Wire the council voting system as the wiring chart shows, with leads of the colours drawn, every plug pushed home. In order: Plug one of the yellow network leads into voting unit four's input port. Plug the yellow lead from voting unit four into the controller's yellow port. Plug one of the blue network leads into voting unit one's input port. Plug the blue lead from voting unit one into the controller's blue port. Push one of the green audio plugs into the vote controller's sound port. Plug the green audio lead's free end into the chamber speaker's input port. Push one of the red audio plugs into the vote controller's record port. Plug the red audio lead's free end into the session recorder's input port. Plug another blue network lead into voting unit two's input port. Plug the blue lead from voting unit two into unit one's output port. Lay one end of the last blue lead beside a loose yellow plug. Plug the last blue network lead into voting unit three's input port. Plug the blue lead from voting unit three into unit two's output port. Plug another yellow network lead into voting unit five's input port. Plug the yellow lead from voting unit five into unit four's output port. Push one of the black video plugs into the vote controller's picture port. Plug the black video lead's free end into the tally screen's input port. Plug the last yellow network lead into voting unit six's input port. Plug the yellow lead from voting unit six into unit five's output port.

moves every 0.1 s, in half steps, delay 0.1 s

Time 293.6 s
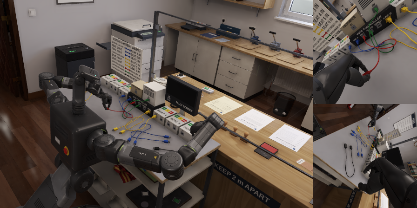C529 R581715546525594523432500574020t515522625i515571626m507544575r490540566l479539560e540695467 L438752672499600501435500424000t517464624i517442626m506455563r490457556l478458551e343699649

L501502513501540498500
L501504513501540498500
L501504513500540500500
L501504513500538500500
L501502513500538500500
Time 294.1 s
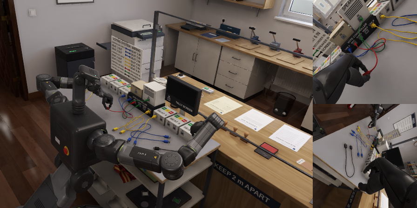C529 R581715546525594523432500574020t515522625i515571626m507544575r490540566l479539560e540695467 L439754675499600501413500450000t517464624i517442626m506455563r490457556l478458551e341700647

L501504513500540500500
L502504511500542500500
L502504511501540498500
L501504513501540498500
L501506513500540500500
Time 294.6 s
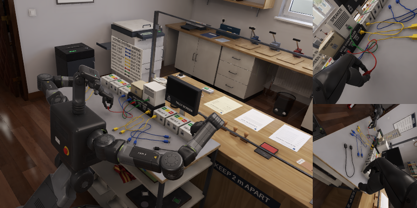C529 R581715546525594523432500574020t515522625i515571626m507544575r490540566l479539560e540695467 L439755678500600501401501483000t517464624i517442626m506455563r490457556l478458551e342700649

L501506513500540500500
Re501500498 L502506514500540500500e526484516
L501508516500540500500
L502508514502540501500
L501514513502538501500
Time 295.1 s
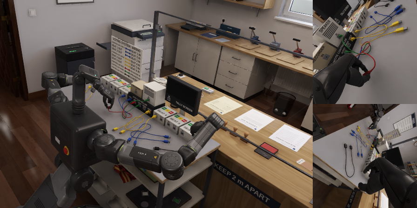C529 R581715546525594523432500574020t515522625i515571626m507544575r490540566l479539560e540695467 L440757682500600501402500518000t517464624i517442626m506455563r490457556l478458551e349697653

L501522513501528498500
L501532513501516498500
L500530507
R498498499 L499522502
hold
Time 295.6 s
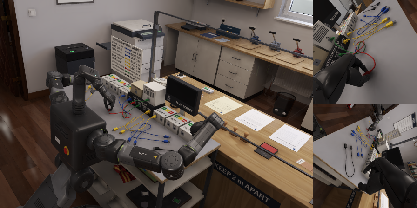C529 R581715547525594523432500574020t515522625i515571626m507544575r490540566l479539560e540695467 L440765684501600502405500531000t517464624i517442626m506455563r490457556l478458551e354698655

hold
L498498499t500483494
hold
hold
L498498496512500497500
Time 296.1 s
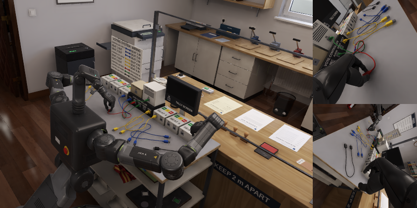C529 R581715547525594523432500574020t515522625i515571626m507544575r490540566l479539560e540695467 L440765684501600502405500531000t516464624i517442626m506455563r490457556l478458551e354698655

L497498493526500491500t501487496i502515495
L496500492534500490500t500490497i501512496
L496500492535500488500t500491498i501510497
L496502495533500489500t500492498i501509497
L496502495533500489500t500493498i501508498l501500501
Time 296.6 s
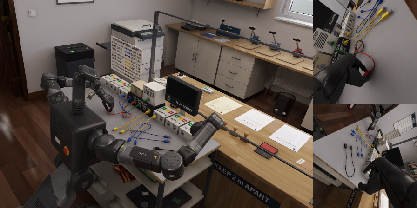C529 R581715546525594523432500574020t515522625i515571626m507544575r490540566l479539560e540695467 L440765684510595530405500531001t516465625i516442626m506455563r490457556l478458551e345700650

L497502493533500489500i501507498m500500501r500500501
L497502493535500488500t500494498m500500502r500500502l501501502
L496504495534500490500i501506498
L496504495533500489500m500501502r500501502
L498504496533500489500t500495498m500501502l500500501
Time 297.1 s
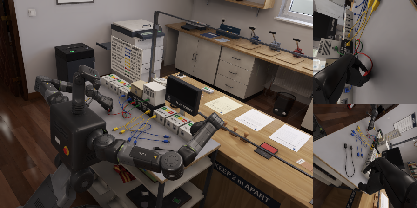C529 R581715546525594523432500574020t515522625i515571626m507544575r490540566l479539560e540695467 L440765684519581556405500531001t515465624i516442626m506456566r490458559l479459553e338703645

L498504496535500488500
L498502496534500490500m500500501r500500501l500500501
L499502494531500490500t501495499i501505498m500500501
L500500497520500492500
L501500498511502495500i501505499m500500501
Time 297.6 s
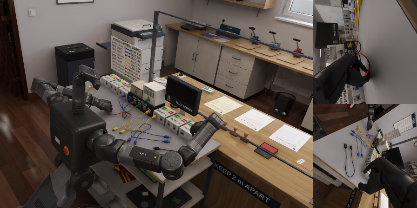C529 R581715546525594523432500574020t515522625i515571626m507544575r490540566l479539560e540695467 L440765683524563573405500531001t516465624i516442626m506456567r490458560l478459554e335704643

Ll501501501
hold
hold
Lt501492498i501507498r500500501
L499498502t501486495i502513495
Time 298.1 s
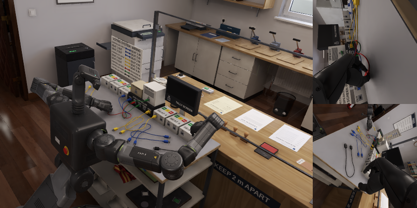C529 R581715546525594523432500574020t515522625i515571626m507544575r490540566l479539560e540695467 L440765683525563574405500532001t516465624i516442626m506456568r490459560l479460555e335704643

L499494502t502479493i503519492m500500498r500500498l500499499
L500486500t502479492i503520491m500500497l500499498
L498476499r500499497
L498468499m500499498r500499498l500499498
L499466502m500499498r500499498l500499498
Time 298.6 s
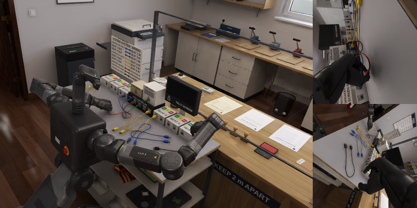C529 R581715546525594523432500574020t515522625i515571626m507544575r490540566l479539560e540695467 L440761683525563574405500532000t516464624i516443626m507456565r490458558l478459553e333704641

L500470500
L500478500
L498484499
hold
hold
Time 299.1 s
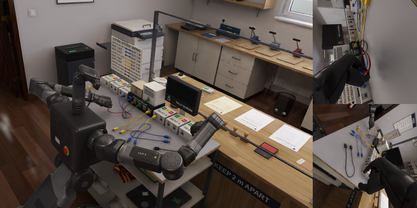C529 R581715546525594523432500574020t515522625i515571626m507544575r490540566l479539560e540695467 L440756683525563574405500532000t516464624i516443626m507455563r490457556l478458551e332704640

hold
L515488510497506500500
L531476522493512503500
L542468530492518504500
L547466531490522503500
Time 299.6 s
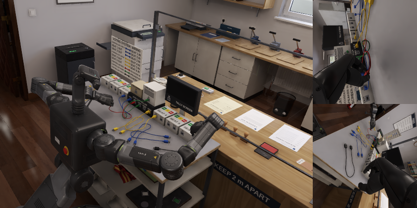C529 R581715546525594523432500574020t515522625i515571626m507544575r490540566l479539560e540695467 L445753687529566570408500539000t516464624i516443626m507455563r490457556l478458551e336703644

L548462532490526503500
L550460533489528505500
L553456536488530506500
L558458539488534506500
L563458543488534506500
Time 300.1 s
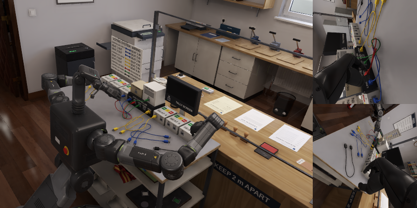C529 R581715547525594523432500574020t515522625i515571626m507544575r490540566l479539560e540695467 L459743695541573554420500560000t515464624i516443626m507455563r490457556l478458551e351699654

L568460549487534508500
L567464550490530507500e621480540
L560476547494520505500
L545488540
L524496525
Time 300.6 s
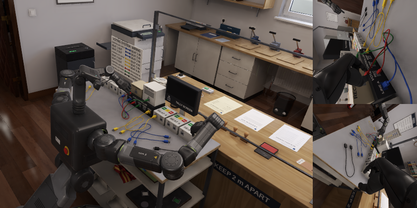C529 R582716547525594523432500574020t515522625i515571626m507544575r490540566l479539560e540695467 L475737707547579538435502576000t515464624i516443626m507455563r490457556l478458551e377696662

L511498513
L501498506
hold
hold
hold
L505498506493502503500
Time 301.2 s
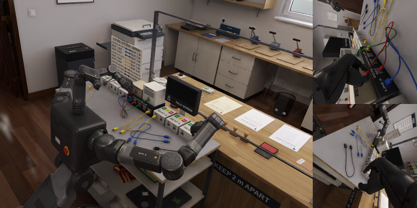C529 R581715547525594523432500574020t515522625i515571626m507544575r490540566l479539560e540695467 L477737709547579539434502575000t515464624i516443626m507455563r490457556l478458551e380696663

L512498511488504503500
L515500510
L510500507
L505498506500500500500
L505496506
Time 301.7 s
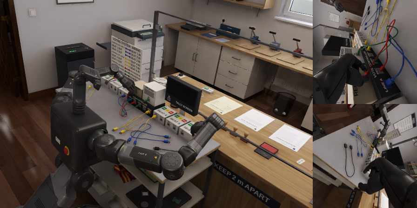C529 R582716547525594523432500574020t515522625i515571626m507544575r490540566l479539560e540695467 L479737711546582534436505576000t515464624i516443626m507455563r490457556l478458551e388697663

L507498507
L505498506
L505496506500500500500
hold
L502498504
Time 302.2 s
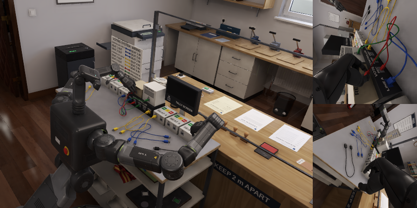C529 R581715546525594523432500574020t515522625i515571626m507544575r490540566l479539560e540695467 L481737712546582533436505577000t516464624i516443626m507455563r490457556l478458551e391697663

hold
hold
hold
hold
L501498506t503472487i505528486
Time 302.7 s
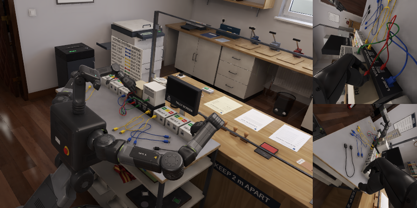C529 R581715546525594523432500574020t515522625i515571626m507544575r490540566l479539560e540695467 L481737712546582533436505577000t516464624i516443626m507455563r490457556l478458551e391697663

L503498512t504468485i506532484
L506498516t504468484i506532483m500500499
L506500519
L507500522t503469485i506533482r500499499
L508502523
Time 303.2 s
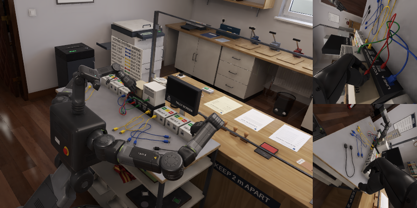C529 R581715546525594524432500574020t515522625i515571626m507544575r490540566l479539560e540695467 L482737714547582533437505577000t519461623i516441626m507455563r490457556l478458551e396698663

Lt500472486
L502502514
L501500508
L503500507
hold
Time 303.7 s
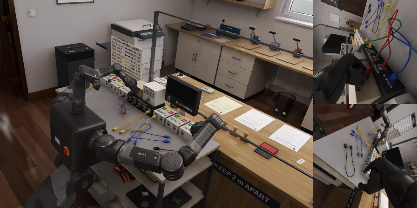C529 R581715546525594523432500574020t515522625i515571626m507544575r490540566l479539560e540695467 L483737715546582533437505577000t518461623i516441626m507455563r490457556l478458551e399698663

L501500506
hold
Lt500472486i507535481
hold
R501500496500504500500t500502500i500498500 L499500504t499485495i503519493
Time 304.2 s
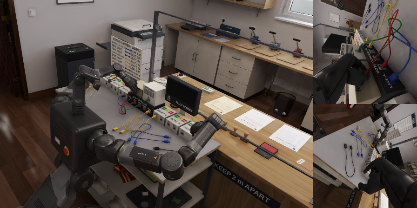C529 R581715546525594523432500574020t515522625i515571626m507544575r490540566l479539560e540695467 L483737715546582533436505577000t518461623i516441626m507455563r490457556l478458551e398698663

R503506485501512498500 L497496500t501500500i501500500
R507512473502520497500 L497496498500500500500t500501500i500499500
R510516463503528495500 L497496498t500501500i500499500
R510516455503532495500 L491490491t500502499i500499499
R509518453505536493500 L481478482t500502499i500498499
